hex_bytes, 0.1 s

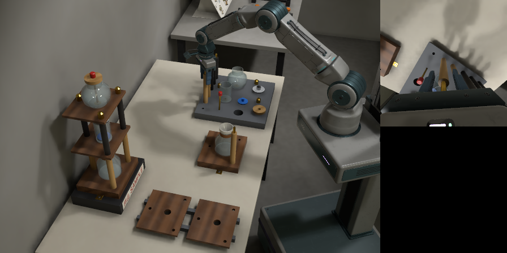R 48 1194 1762, 0 100 0, -40 0 92, 44. Base. Camera 1325, -1 64 77, 100 2 0

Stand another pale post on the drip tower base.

8027FE80780080080098D800800800
